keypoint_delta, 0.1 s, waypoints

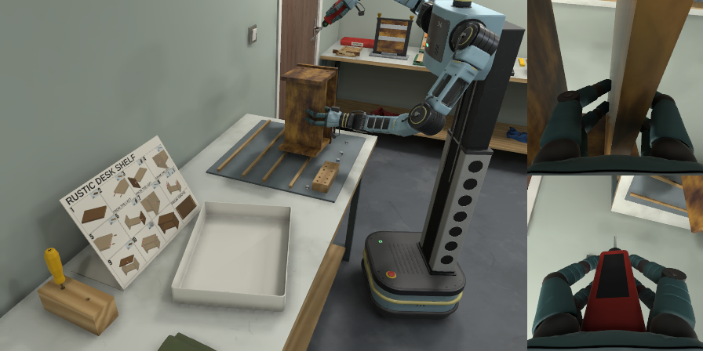R 313 355 2015, -74 67 9, -11 0 -99, 35, tips 18 -27 129, 19 24 129, -19 25 130, -19 -24 130. L 195 668 1608, -92 -2 39, -39 6 -92, 8, tips 18 15 130, 19 -10 129, -19 -13 130, -19 12 131. Base. Camera 869, 0 52 86, 100 -1 0

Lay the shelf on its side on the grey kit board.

R502499499497500486501500516t501531486i501455471m501456472r501544472 L500505499503496508497495492t501466477i500542463m500547459r500456459 B500500500
